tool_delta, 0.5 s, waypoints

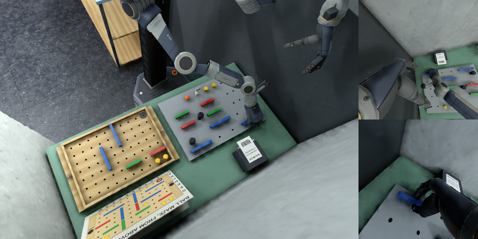R 475 984 422, 15 99 8, 48 0 -87, 21, tips 15 29 125, 24 65 125, 6 65 126, -10 40 66, -21 39 60. L 473 571 484, -41 91 5, -67 -34 65, 96, tips 15 12 123, 21 -106 124, 4 -106 125, -13 -107 122, -28 -104 102. Base. Camera 1035, 8 92 38, 100 -8 0

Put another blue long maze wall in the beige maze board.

R499500509500500500479t500509500i500491500m500490500r500500500l500500500 L500500500 B500500500
